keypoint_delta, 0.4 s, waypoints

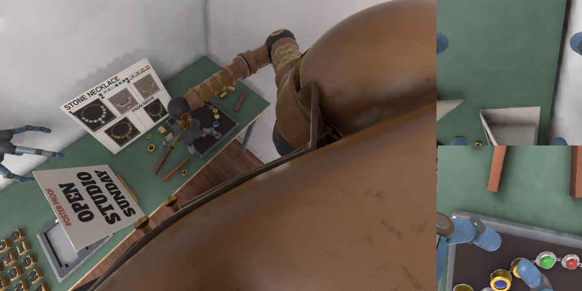R -134 750 344, 0 100 0, -22 -1 97, 34, tips 0 -27 163, 146 0 157, 0 27 163, -146 0 157. L -758 644 239, 15 98 14, -99 13 10, 190, tips 0 105 179, 105 0 179, 0 -105 179, -105 0 179. Base. Camera 811, 0 92 40, 100 0 0

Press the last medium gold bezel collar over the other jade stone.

R492486465527500508475501491t500500500i500500500m500501500r500500500 L500500500504499499495501500t500500500i500500501m500500501r500500501 B500500500
